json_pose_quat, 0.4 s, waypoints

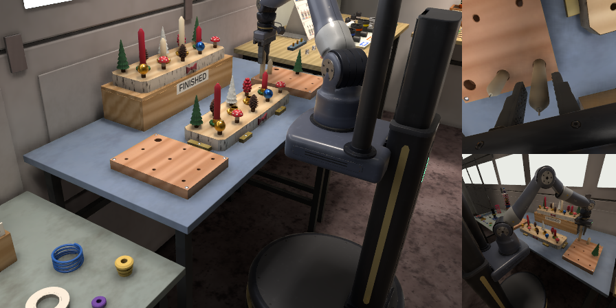R 495 -350 111, 0 0 -100, 2 100 0, 35. Base. Camera -281 1282 680, 42 -76 -49, -86 -50 4
{"arm": {"position": [0.495, -0.350, 0.111], "rotation": [0.001, -0.008, -1.000, 0.001], "gripper": 0.035}, "base": [0.000, 0.000, 0.000]}

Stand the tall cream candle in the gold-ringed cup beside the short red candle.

{"arm": {"position": [0.495, -0.350, 0.110], "gripper": 0.001}}
